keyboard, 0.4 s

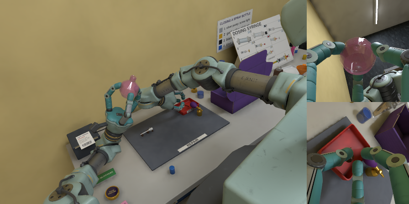R 53 594 860, 63 53 57, 75 -25 -61, 14, tips 0 -17 147, 14 6 147, -11 6 146. L -118 315 539, 48 -88 6, 25 7 -97, 43, tips 0 29 146, 26 -15 146, -25 -15 146. Base. Camera 668, -8 56 83, 99 14 0

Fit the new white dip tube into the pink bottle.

R> r2 z4 thumb 0 0 -1 middle -3 2 1 L> x15
